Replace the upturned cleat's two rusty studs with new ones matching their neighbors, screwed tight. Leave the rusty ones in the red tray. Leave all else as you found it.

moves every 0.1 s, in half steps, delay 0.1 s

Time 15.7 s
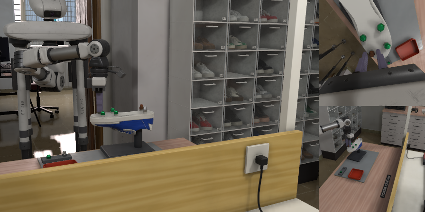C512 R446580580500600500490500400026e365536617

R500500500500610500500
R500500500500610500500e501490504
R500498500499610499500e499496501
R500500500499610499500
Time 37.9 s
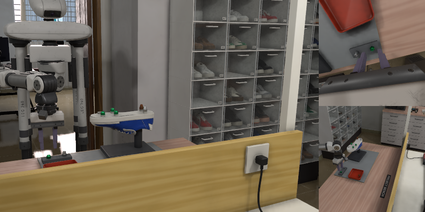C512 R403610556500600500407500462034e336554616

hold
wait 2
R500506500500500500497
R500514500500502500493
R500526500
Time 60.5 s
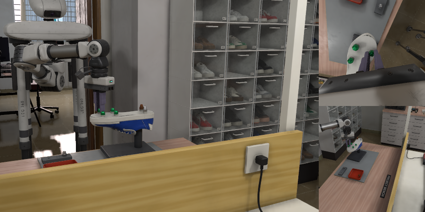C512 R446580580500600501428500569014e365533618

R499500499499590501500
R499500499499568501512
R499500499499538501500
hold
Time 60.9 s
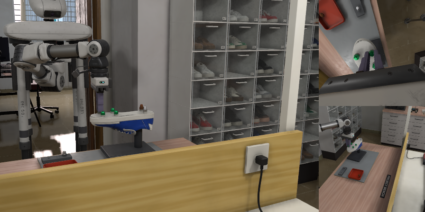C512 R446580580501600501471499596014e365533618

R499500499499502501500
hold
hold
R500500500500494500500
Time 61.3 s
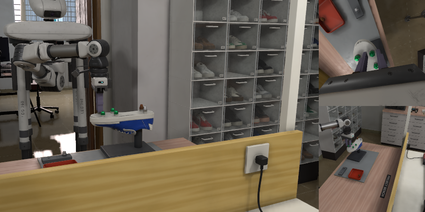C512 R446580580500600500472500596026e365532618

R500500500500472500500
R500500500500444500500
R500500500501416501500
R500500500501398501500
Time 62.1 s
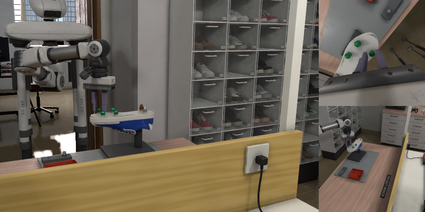C512 R446580580500600500400500508026e365538616

R500500500500390500500
R500500500500390500500
R500500500500388500500
R500500500501388501500
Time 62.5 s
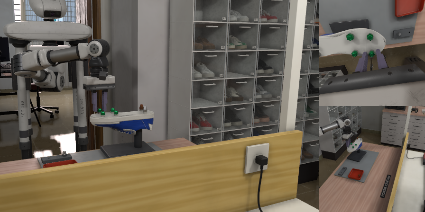C512 R446580580500600500427500432026e365541615

R500500500501390501500
R501500501500390500500
R500500500500390500500
R500500500500390500500e497500500
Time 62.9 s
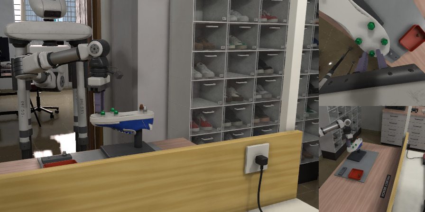C512 R446580580500600500501500400026e365544614

R500500500501390501500
R500500500501390501500
R500500500500390500500
R500500500500390500500e500500500
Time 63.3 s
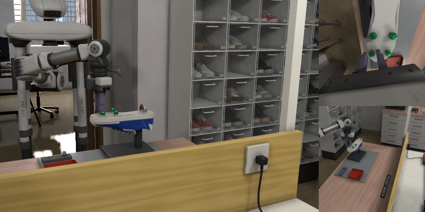C512 R446580580500600500574500433026e366545613

R500500500501390501500e498486504
R500500500501388501500
R500500500500388500500
R500502500501392499500
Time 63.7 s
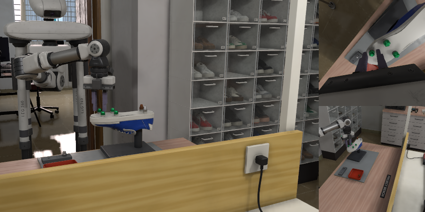C512 R446580580500600500600500510026e365544614

R500500500501404501500
R500500500501418501500
R500500500500438500500
R499500499500458500500
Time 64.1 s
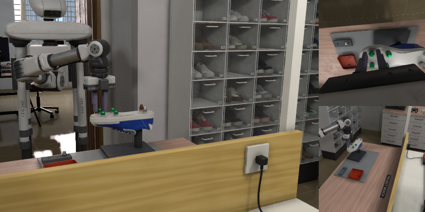C512 R446580580500600500576500565026e366546613

R500500500500478500500
hold
hold
R500500500500502500474
hold
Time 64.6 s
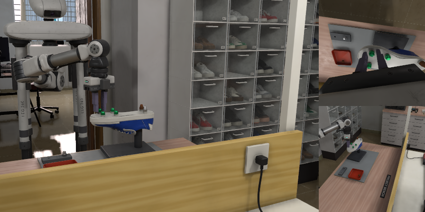C512 R446580580500600500569500572026e366547613

R500500500500500500500
hold
hold
hold
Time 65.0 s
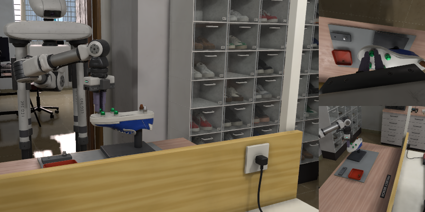C512 R446580580500600500569500572014e366547613

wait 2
R500500500500526500500
R500500500500554500500
R500500500500578500500
R500500500500592500500
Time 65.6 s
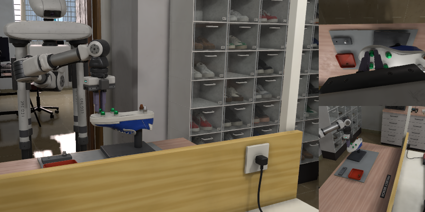C512 R446580580500600500586500551014e366546613

R500500500499598499500
R500500500499600499500
R500500500499600501500
R500500500499600501500
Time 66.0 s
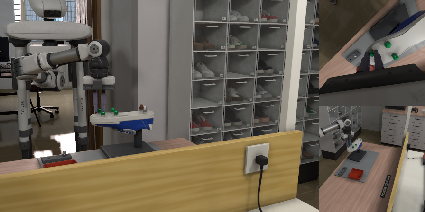C512 R446580580500600501598500480014e365543614

R500500500499600499500
R500500500497600500500
R500500500499600501500
R500500500499600501500
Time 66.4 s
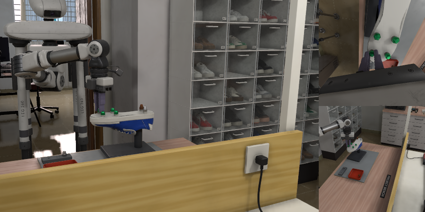C512 R446580580500600501558501419014e365540615

R500500500497600500500
R500500500497600500500
R500500500499600501500
R500500500499600501500
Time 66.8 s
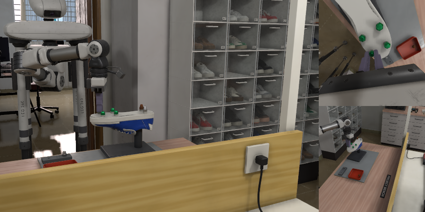C512 R446580580500600501487501401014e365537616

R500500500499600501500
R500500500499600501500
R500500500499590501500
R500500500499576501500
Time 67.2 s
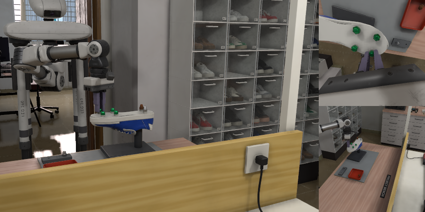C512 R446580580500600501424501435014e365534617

R501500499499562501500e501506499
R501500499499550501500
R500500500499542501500
R500500500499536501500
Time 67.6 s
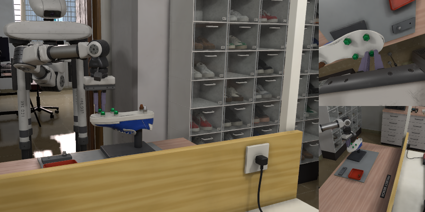C512 R446580580500600501403500474014e365534617

R499500499499534501500
R499500499499534501500
R500500500499534501500
R500500500499534501500e500508497
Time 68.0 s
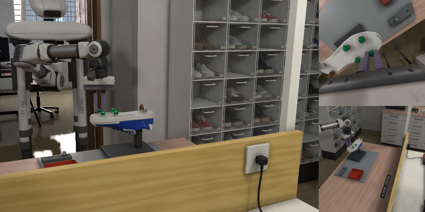C512 R446580580500600501400500500014e365532618

R500500500499534501500e502518493
R499500499499534501500
R499500499499534501500
R500500500499534501500
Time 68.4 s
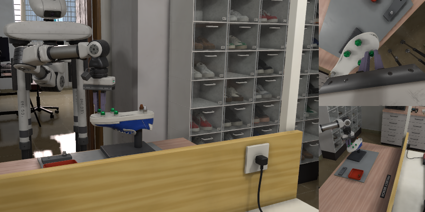C512 R446580580500600501403500526014e365534617

R500500500499534501500
R500500500499534501500
R499500499499536501500
R500500500500498500500
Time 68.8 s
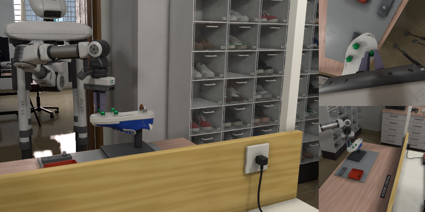C512 R446580580500600500412500548014e365533618

hold
hold
hold
hold
R500500500500506500500
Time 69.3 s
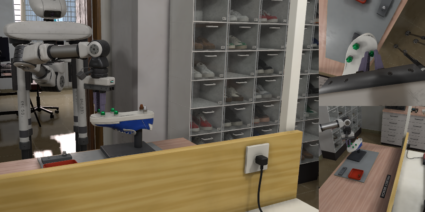C512 R446580580500600500410500545014e365533618

R500500500500514500500
hold
hold
hold
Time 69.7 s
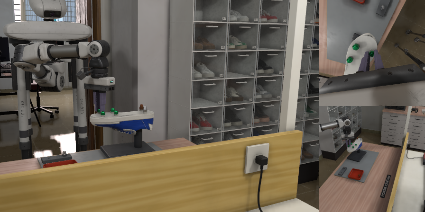C512 R446580580500600500412500548014e365533618

R500500500500506500512
hold
hold
hold
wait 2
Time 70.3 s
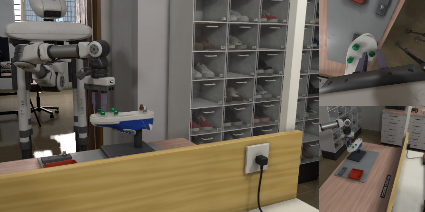C512 R446580580500600500413500550026e365533618

hold
hold
R500490500
R501480501
R506468503500502500500
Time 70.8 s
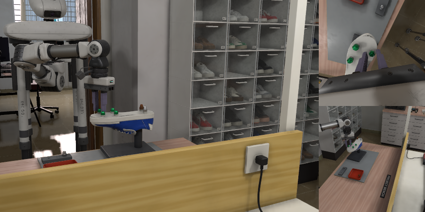C512 R446579580500600500413500550026e365532618

R513462505
R534462512500504500500
R556468521500506500504
R577476529500506500500
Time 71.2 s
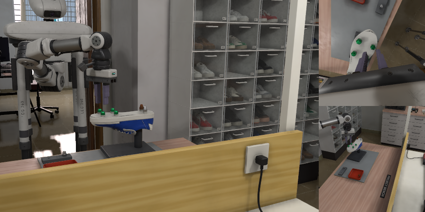C512 R451571582500600500415500552026e373529620

R586484532500506500506
R588490535500508500500
R588494535500508500500
R583502532499506499500
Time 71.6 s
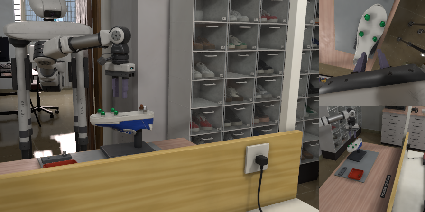C512 R469568589500600501418499557032e391529624

R574508529499506499500
R555514520
R534516512
R515514505
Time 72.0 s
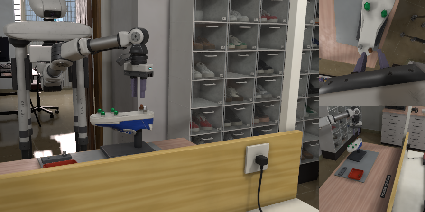C512 R484570594500600500420500559032e402532627

R504508502
R500504500
hold
hold
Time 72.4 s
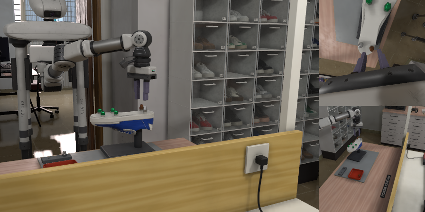C512 R485572595500600500420500559032e403532627

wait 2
R500506500500502500500
R500516500500502500495
R500528500500502500500
R500536500
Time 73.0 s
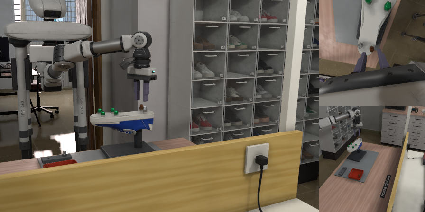C512 R485574595500600500420500560032e402534626

R500532500500502500500
R500524500
R500514500
R500506500
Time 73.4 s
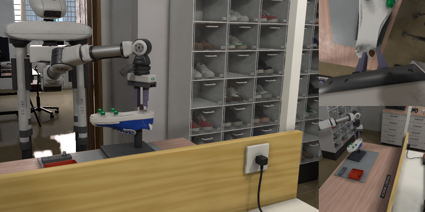C512 R485580595500600500421500561027e400535625

R500502500
R500500500500500500473
hold
hold
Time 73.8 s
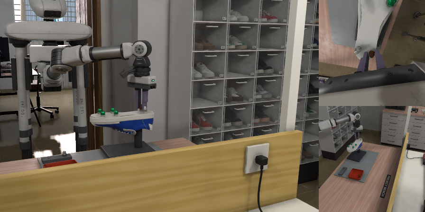C512 R485581595500600500421500561014e401536625

hold
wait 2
R500500500500488500500
R500500500500476500500
R500500500500458500500
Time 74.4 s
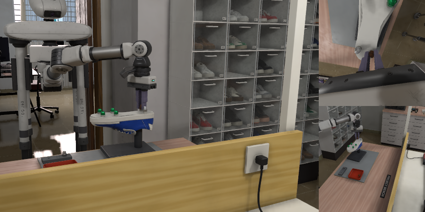C512 R485581595500600500417500556014e401536624

R500500500500440500500
R500500500500418500500
R500500500500400500500
R500500500500392500500
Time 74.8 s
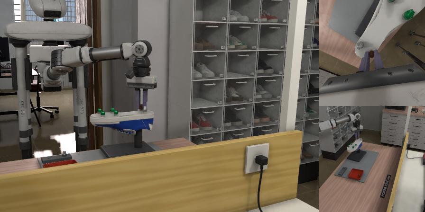C512 R485581595500600500400500509014e401538624

R500498500500392500500
R500498500500392500500
R500500500500390500500
R500498500500390500500
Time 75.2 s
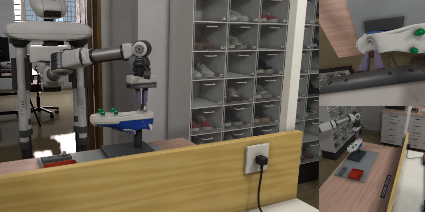C512 R485581595500600500425500434014e400540623

R500498500500392500500
R500498500500392500500
R500498500500392500500
R501498501500392500500
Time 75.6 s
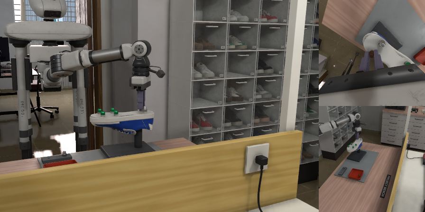C512 R485581595500600500497500400014e401541622

R501498501500390500500
R501498501500390500500
R501498501500392500500
R501498501500392500500
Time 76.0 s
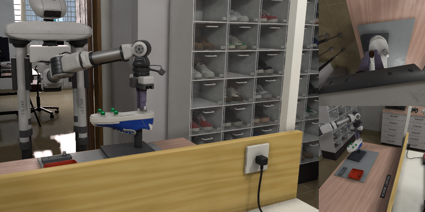C512 R485581595500600500570500429014e401543622

R501498501500390500500
R501498501500390500500
R501498501500392500500
R500498503500392500500
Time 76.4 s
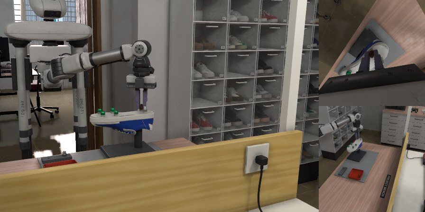C512 R485581594500600501600500503014e402544622

R500498503500394500500
R499498501500410500500
R499498501500432500512
R499498501500462500500
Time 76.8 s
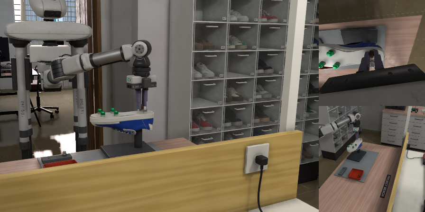C512 R485581595500600501574499567014e402545621

hold
R499498501500498500500
hold
R500500500
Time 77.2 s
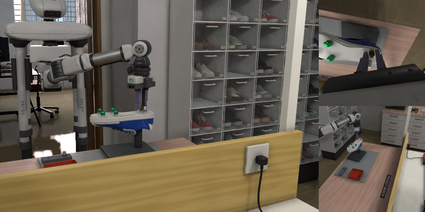C512 R485580595500600501566499575026e402545621

R501502499500506500500
R500500500500530500500
R500500500500558500500
R500500500500584500500
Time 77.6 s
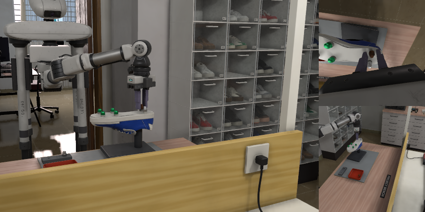C512 R485580595500600501576499564026e402545622

R500500500500600500500
R500500500500608500500
R500500500500610500500
R500500500500610500500
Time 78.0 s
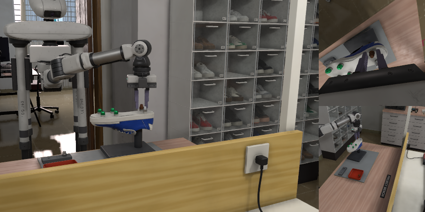C512 R485580595500600500600500495026e401544622

R500500500500612500500
R500500500500612500500
R500500500500610500500
R500500500500610500500
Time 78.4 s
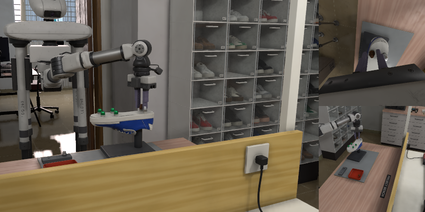C512 R485580595500600500564500423026e401542622

R500500500500610500500
R500500500499610499500
R500500500499610499500
R500500500500610500500
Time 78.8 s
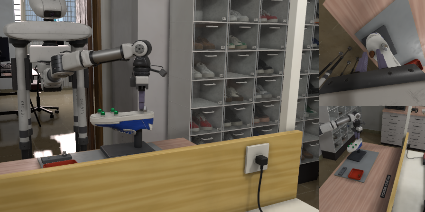C512 R485580595500600500487500401026e401540623

R500500500500610500500
R500500500500610500500
R499500499500612500500
R500500500500612500500
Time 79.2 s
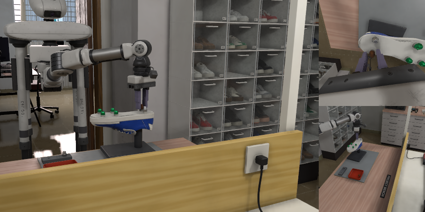C512 R485580595500600500418500443026e401539623

R500500500500610500500
R500500500500610500500
R500500500500610500500
R500500500500610500500
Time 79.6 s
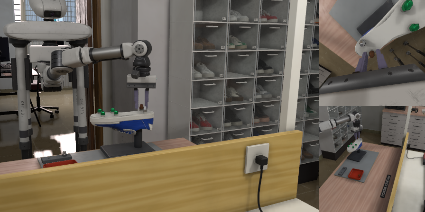C512 R485580595500600500402500522026e401537624

R500500500500608500500
R500500500500598500500
R500500500500584500500
R500500500500562500500
